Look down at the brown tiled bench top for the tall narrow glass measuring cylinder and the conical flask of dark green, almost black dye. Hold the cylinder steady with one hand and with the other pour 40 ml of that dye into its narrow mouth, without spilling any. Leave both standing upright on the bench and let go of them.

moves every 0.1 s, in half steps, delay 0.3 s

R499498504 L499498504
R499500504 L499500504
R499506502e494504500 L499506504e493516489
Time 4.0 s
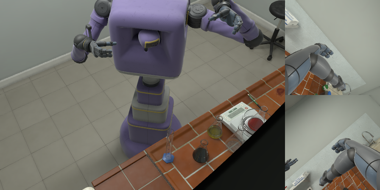C549 R459698486599498489489477403082t517489604i526592607m507592607e399765555 L572656469441496420420491559083t517511604i526408607m507408607e628711519

R499514502e487510500 L499514502e487530481
R499524502e485518500 L498524499e486538479
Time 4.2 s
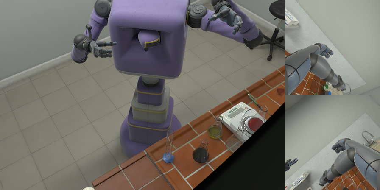C549 R459698486599498489489477403082t517489604i526592607m507592607e399765555 L572656469441496420420491559083t517511604i526408607m507408607e628711519

R499530502e485526500 L499530502e485544481
R499536504e487534500 L499536504e487550481
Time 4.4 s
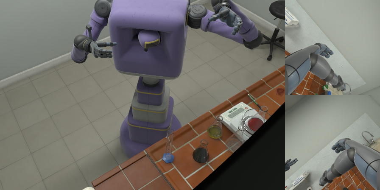C549 R459699486599498489489477403082t517489604i526592607m507592607e398765555 L572657469441496420420491560083t517511604i526408607m507408607e628712519

R499544504e489538503 L499544504e488556484
R499552502e489542507 L499550502e490560486
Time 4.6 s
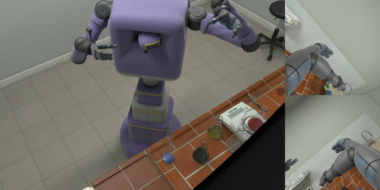C549 R459703486599497489489477403082t517489604i526592607m507592607e396768555 L572661469441496420420491559083t517511604i526408607m507408607e626719516

R499550502e490542505 L499548502e490556486
R499542502e492540498 L499540504e490550484
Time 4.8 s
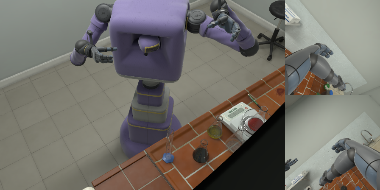C549 R459707486599498489488477403082t517489604i526592607m507592607e395770555 L572665469441496420420491559083t517511604i526408607m507408607e625722515

R499540504e493540496 L499540504e490548484
R499540504e493542496 L499542502e490548484
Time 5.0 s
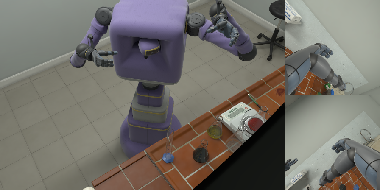C549 R459713486599498489489477403082t517489604i526592607m507592607e394775556 L572671469441496420420491559083t517511604i526408607m507408607e624728513

R499542502e493542496 L499542502e490550484
R499542502e493542496 L499540504e490548484
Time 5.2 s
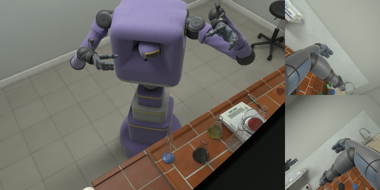C549 R459719486599498489489477403082t517489604i526592607m507592607e393782556 L572677469441496420420491559083t517511604i526408607m507408607e623736511

R499542502e495542496 L499540504e490548484
R499538504e495540496 L499540502e490546484
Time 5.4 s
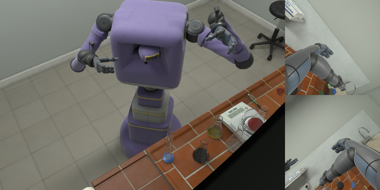C549 R459722486599497489488477403082t517489604i526592607m507592607e392784556 L572681468441496420420491559083t517511604i526408607m507408607e622739510

R499536504e494538494 L499536502e492542485
R501540502e494540494 L499540502e492544485
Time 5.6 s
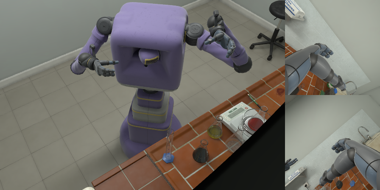C549 R459728485599498489489477403082t517489604i526592607m507592607e391789556 L572685468441496420420491559083t517511604i526408607m507408607e621744509

R501542502e495542496 L499544502e492548485
R499540502e495542496 L499540502e492544485
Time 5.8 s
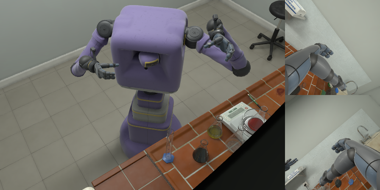C549 R459732485599498489488477403082t517489604i526592607m507592607e391793556 L572690468441496420420491559083t517511604i526408607m507408607e621749507

R499538502e494540494 L501536504500500500500e491540483
R499538502e494540494 L499538504e491542483
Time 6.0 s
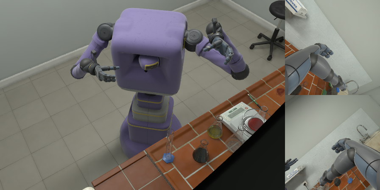C549 R459738485599498489489477403082t517489604i526592607m507592607e390800555 L572696468441496420420491559083t517511604i526408607m507408607e619757505

R499538504e494540494 L499538502e491540483
R499538504e494542492 L499538502e493542483
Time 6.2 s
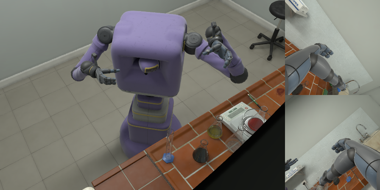C549 R459741485599497489488477403082t517489604i526592607m507592607e389802555 L572699468441496420420491559083t517511604i526408607m507408607e619759504

R501540502e494544492 L499538504e491542481
R501540502e496542493 L499538504e491542481
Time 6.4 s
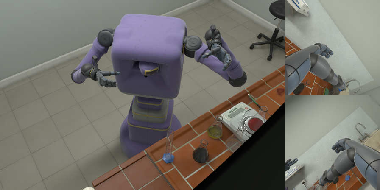C549 R459746485599498489488477403082t517489604i526592607m507592607e389807554 L572704468441497420420491559083t517511604i526408607m507408607e618764502

R499538502e496542493 L501538504e491540481
R499538504e494542492 L501538502e493542483
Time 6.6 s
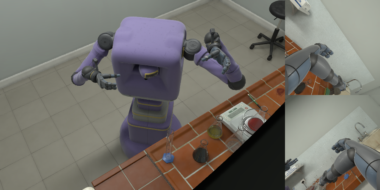C549 R459750485599497489488477403082t517489604i526592607m507592607e388811554 L572708468441497420420491559083t517511604i526408607m507408607e617768500

R501540504e494542492 L499538502e496540484
R501540502e494542492 L499540504e501536490
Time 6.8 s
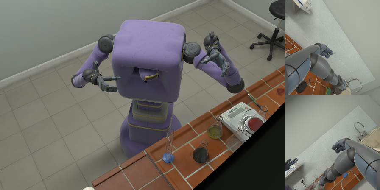C549 R459755485599498489488477403082t517489604i526592607m507592607e387816553 L572713468441497420420491559083t517511604i526408607m507408607e616772498

R499538502e494540492 L501538504e506534494
R501536504e494540492 L501536504e509532497
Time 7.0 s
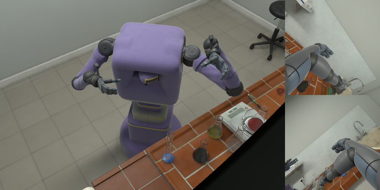C549 R459759485599498489488477403082t517489604i526592607m507592607e387821552 L572717468441497420420491559083t517511604i526408607m507408607e616777497

R501534504e493540489 L501534504e511530497
R501528504e493538483 L500530506e508526494
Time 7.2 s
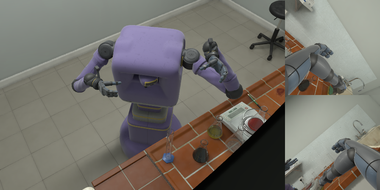C549 R459764485599498489488477403082t517489604i526592607m507592607e386825551 L572722468441497420420491559083t517511604i526408607m507408607e616781495

R499522504e493532481 L500522506e504520493
R500514506e495520488 L501512504e505512497
